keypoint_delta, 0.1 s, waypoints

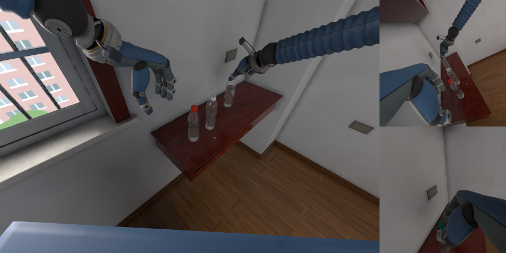R 260 384 842, -43 79 43, 62 -9 78, 11, tips 26 49 198, 29 99 200, 11 72 101, -18 68 90. L -112 298 451, 5 100 7, -57 8 -82, 70, tips 26 -27 198, 37 -123 200, 7 -123 200, -22 -124 194. Camera 1440, 0 69 73, 100 0 0

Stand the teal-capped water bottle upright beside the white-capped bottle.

R486508438503502499490505483t502523493i503478493m500500500r500500500 L499500500496500498503500504t500500500i500500500m500500500
